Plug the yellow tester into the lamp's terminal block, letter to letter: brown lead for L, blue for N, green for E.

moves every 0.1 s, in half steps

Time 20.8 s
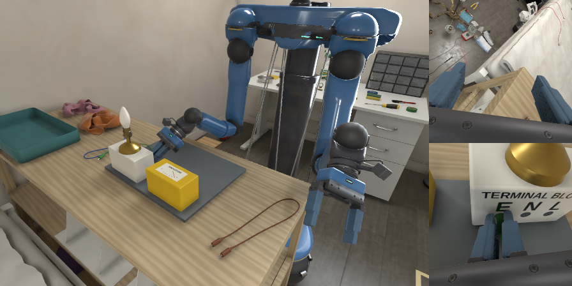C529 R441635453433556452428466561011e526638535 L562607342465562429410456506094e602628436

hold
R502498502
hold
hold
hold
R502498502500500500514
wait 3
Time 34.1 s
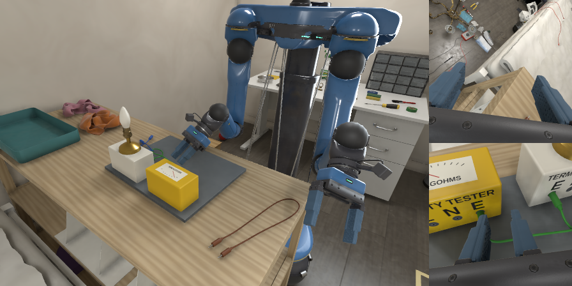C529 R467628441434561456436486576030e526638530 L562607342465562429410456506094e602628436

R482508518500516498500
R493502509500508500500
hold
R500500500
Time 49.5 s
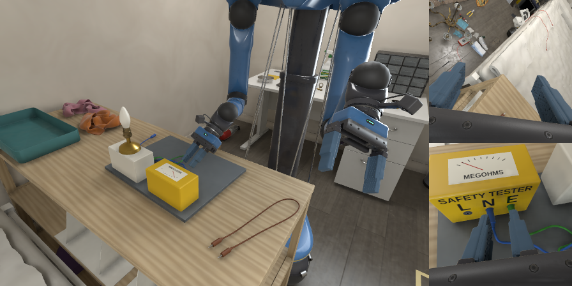C529 R478625434439563453430484569026e529604539 L562572342465562429410456506094e602593436

R456496558498536500500
R454502558498538500500
R456502558496538500500
R458502558496538500500
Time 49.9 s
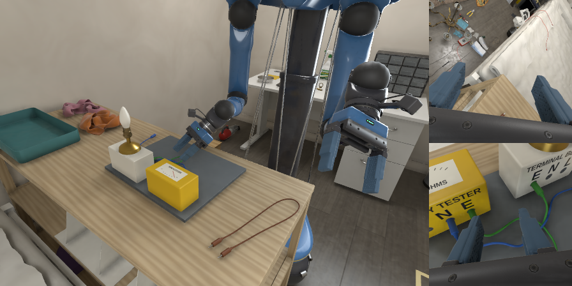C529 R468625447428563470452486587050e529603541 L562572342465562429410456506094e602593436

R461502557498538500500
R463504555498538500500
R465504555498538502500
R467502555498538502500
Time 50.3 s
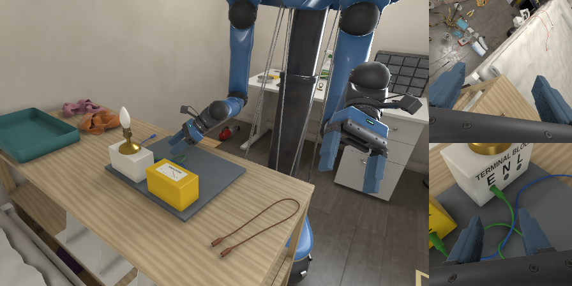C529 R459626460422562490479489597050e529604540 L562572342465562429410456506094e602593436

R467502555498538500500
R469502555498536500500
R469502553498536500500
R471504554498538500500
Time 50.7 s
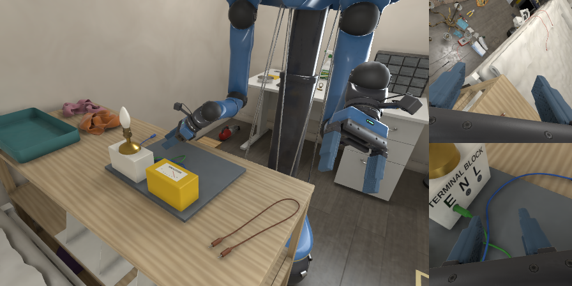C529 R452626472423563511507491599050e528604538 L562572342465562429410456506094e602593436

R471504554498538502500
R471504554500536502500
R471504554498536502500
R473504554498538502500
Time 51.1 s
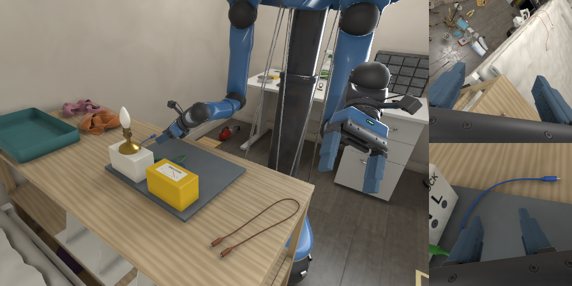C529 R445628484429562532535493593050e526603534 L562572342465562429410456506094e602593436

R475504554498538502500
R475506554498536502500
R475504552498536502500
R475504552498538502500
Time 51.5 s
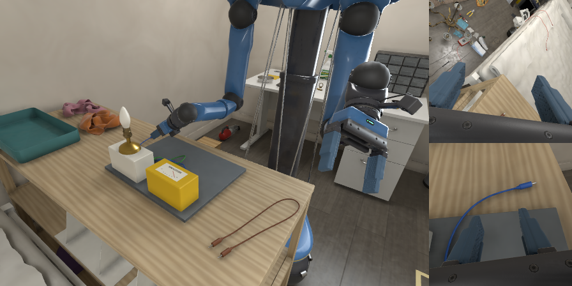C529 R439629496440562550560495580050e522603530 L562572342465562429410456506094e602593436

R475504552498538502500
R477504552500536502500
R477504550500536502500
R477504550498536502500
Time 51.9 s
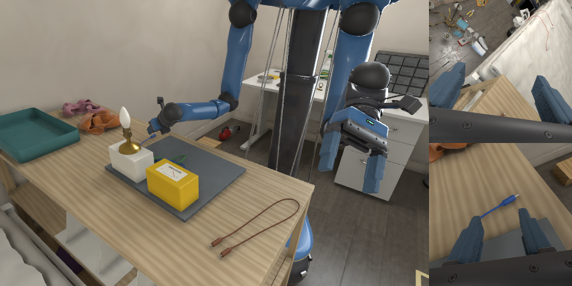C529 R434630508455562564581497559050e516602526 L562572342465562429410456506094e602593436

R479504550498536504500
R479504550498536504500
R482502545498534502500
R485500533498526502500
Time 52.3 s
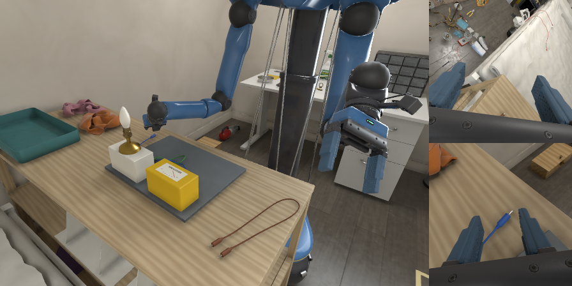C529 R429631519473563573594500535050e509600523 L562572342465562429410456506094e602593436

R490500521500516500500
R497500510500506500500
hold
hold
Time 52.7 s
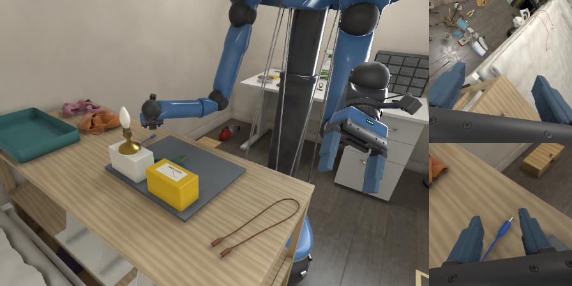C529 R428631522478563575596500528050e506599523 L562572342465562429410456506094e602593436

R500500498500500500500
hold
hold
R495522506
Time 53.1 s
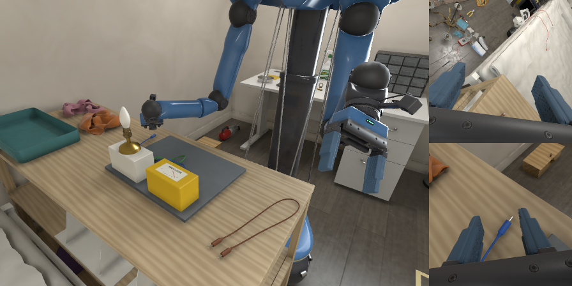C529 R428631521479563575596500528050e506599523 L562572342465562429410456506094e602593436

R491544513
R490554517
R490554517
R493542513
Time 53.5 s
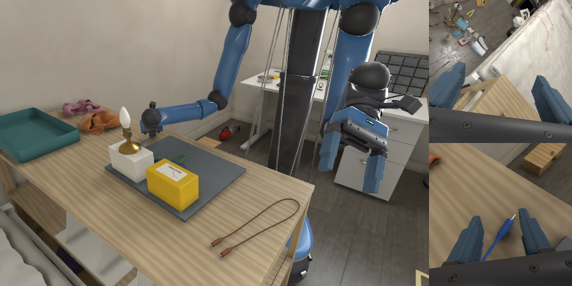C529 R426642525479563575596500528050e505599524 L562572342465562429410456506094e602593436

R497526508
R500512504
hold
hold
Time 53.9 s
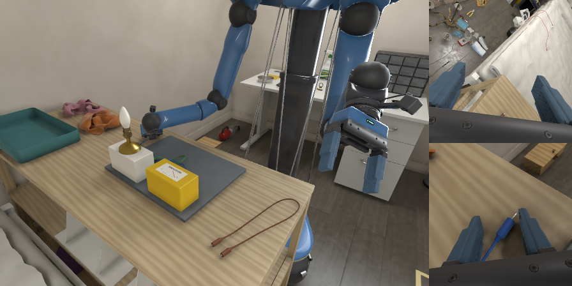C529 R425646526479563575596500528050e505599524 L562572342465562429410456506094e602593436

R500498500500500500460
R500498500500500500460
R500498500500500500460
hold
R500500500500500500461
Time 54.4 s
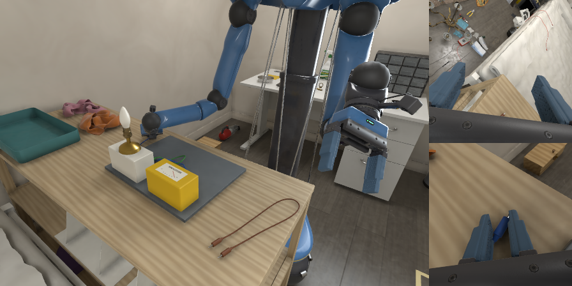C529 R425646526479563575596500528018e505599524 L562572342465562429410456506094e602593436

hold
hold
hold
hold
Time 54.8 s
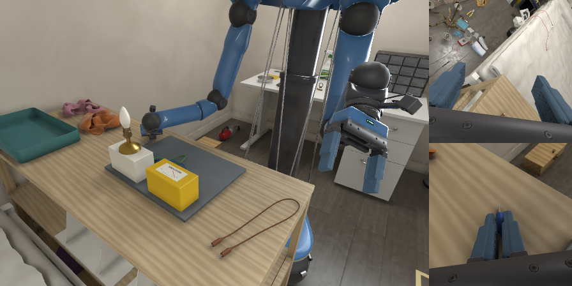C529 R425646526478563575596500528011e505599524 L562572342465562429410456506094e602593436

hold
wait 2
R503480494
R505458486500498500500
R503450472500488498500
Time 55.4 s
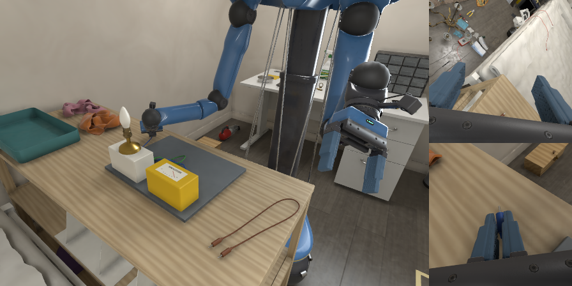C529 R426640523477563574595500530011e506599524 L562572342465562429410456506094e602593436

R502452460500478496500
R502464454499470494500
R504478452499466494500
R504486452501466494500
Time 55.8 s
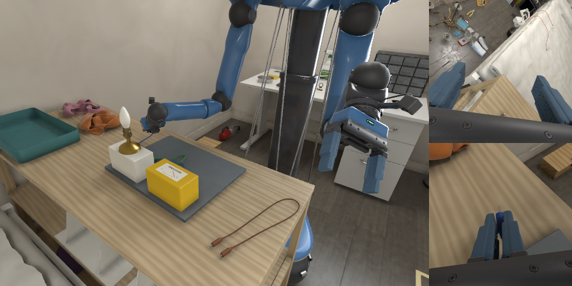C529 R427633513463565567586496551011e510600524 L562572342465562429410456506094e602593436

R503488450501466492500
R505492450501466492500
R507494450499464494500
R509492451499464494500
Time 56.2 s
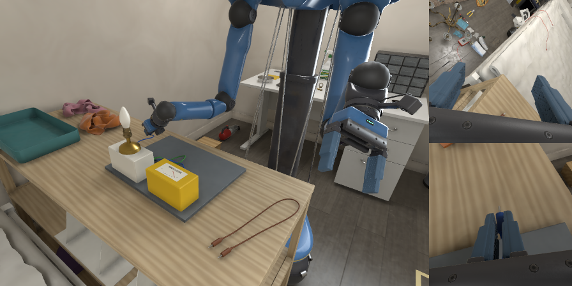C529 R428631502450567555568492572011e514601524 L562572342465562429410456506094e602593436

R509492451501464494500
R511494451501466494500
R511494449500466496500
R513494447500464496500
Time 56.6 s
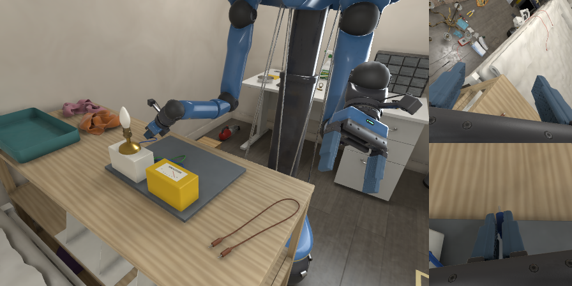C529 R430630490440569541546489588011e517602525 L562572342465562429410456506094e602593436

R517496447501464494500
R517496447501464494500
R519496448500464496500
R521496450500466496500
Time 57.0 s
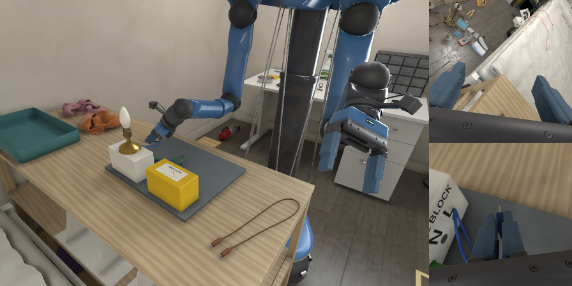C529 R434629478434571523520486597011e520602527 L562572342465562429410456506094e602593436

R525496450500466496500
R527496448500464496500
R529498450500464496500
R532498453500464498500
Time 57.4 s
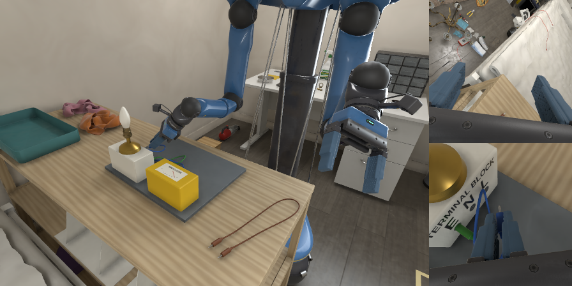C529 R441628467432573505492485599011e523603529 L562572342465562429410456506094e602593436

R536498455500464498500
R536498457500464498500
R538498459498466498500
R533498467498472498500
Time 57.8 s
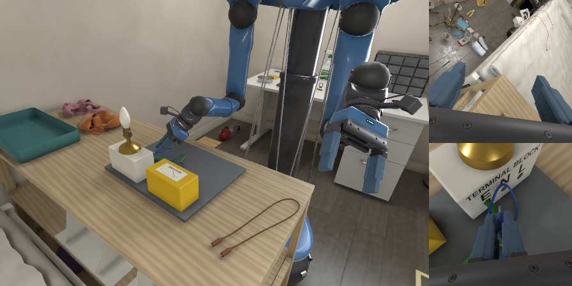C529 R449628457434574487466486593011e525603533 L562572342465562429410456506094e602593436

R524500478500480500500
R513500489500488500500
hold
hold
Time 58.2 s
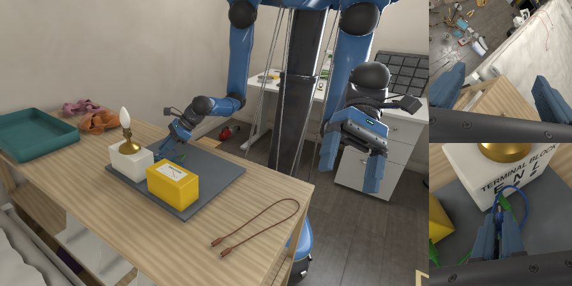C529 R452628455435574482459486590011e526603534 L562572342465562429410456506094e602593436

hold
B498495500
B493486500
B489476500
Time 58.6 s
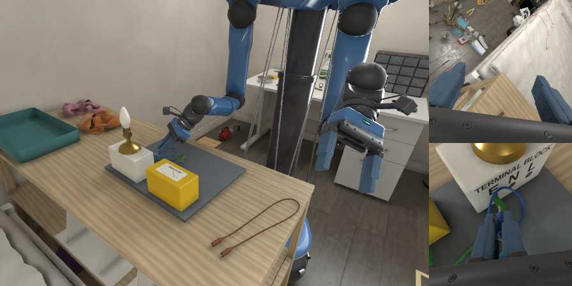C529 R450628458435574483460485590011e525603537 L561573345465562430410456506094e600593439

B485468499
B482462499
B480458499
B480457499
